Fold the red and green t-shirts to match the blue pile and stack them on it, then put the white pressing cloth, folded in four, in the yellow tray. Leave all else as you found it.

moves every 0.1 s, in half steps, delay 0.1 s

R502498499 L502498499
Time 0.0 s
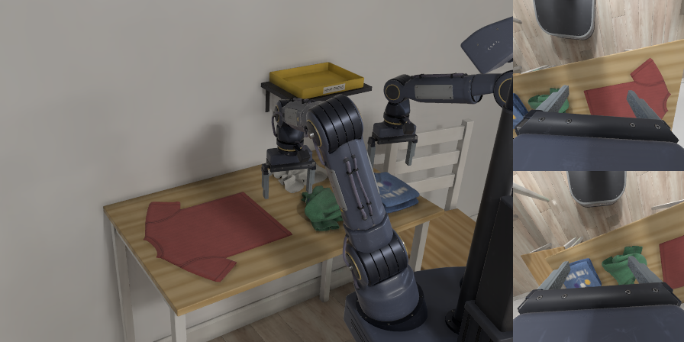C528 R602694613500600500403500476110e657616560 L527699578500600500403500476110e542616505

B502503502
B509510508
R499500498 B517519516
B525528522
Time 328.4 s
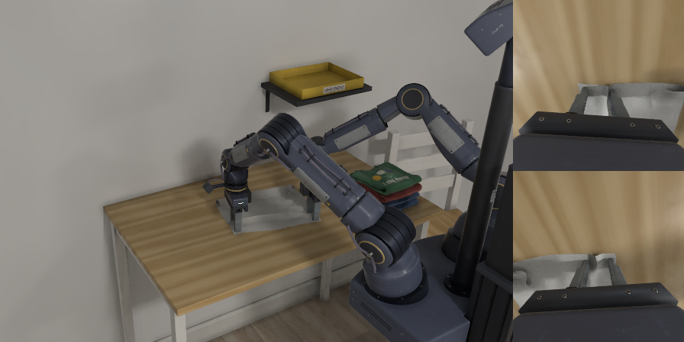C528 R553751635500600501530501405036e618650627 L491751618500600500473500596039e520648560

hold
L502504499
hold
hold
L503506498
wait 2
L502504499
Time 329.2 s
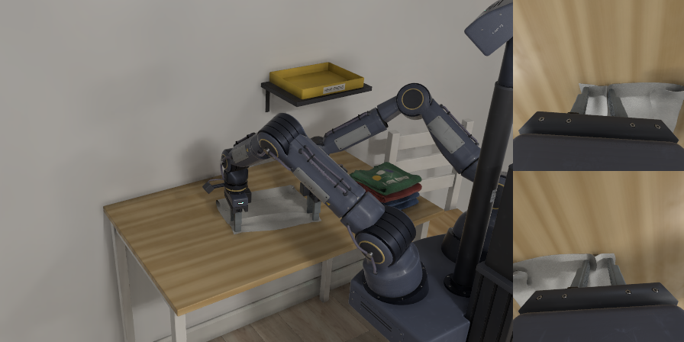C528 R553751635500600500530501405033e618650627 L491751618500600500473500596035e520648560

hold
hold
L503506498
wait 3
L503504498
hold
hold
L502506499
hold
hold
L503504498
R503504501500500500496 L503504498500500500496
hold
L503506501
hold
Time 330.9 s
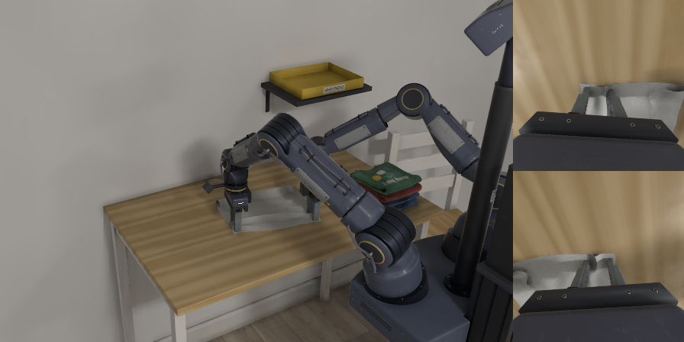C528 R553751635500600500530500405029e618650627 L491751618500600500473500596031e520648560

hold
L503504498
R503504501500500500497 L503504498500500500496
hold
L502506499
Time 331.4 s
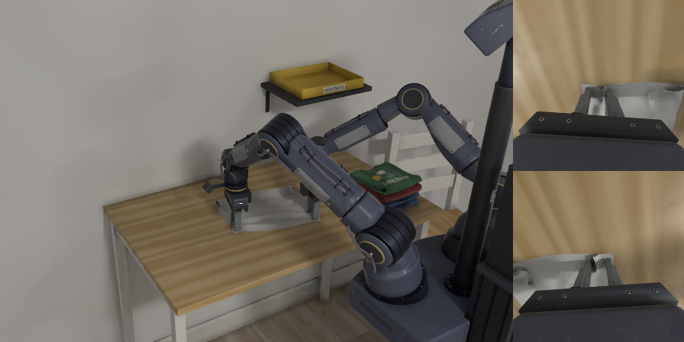C528 R552751635500600500530500405026e618650627 L491751618500600500473500596027e520648560

hold
R502504499500500500497 L503506498500500500497
L502504499
R503504501500500500497 L502504499500500500497
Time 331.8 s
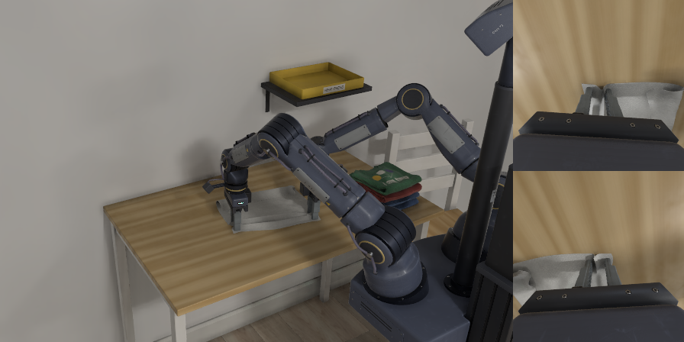C528 R552751635500600500530500405023e618650627 L491751619500600500473500596025e520648560

hold
R504504499500500500497 L503506498500500500497
hold
hold
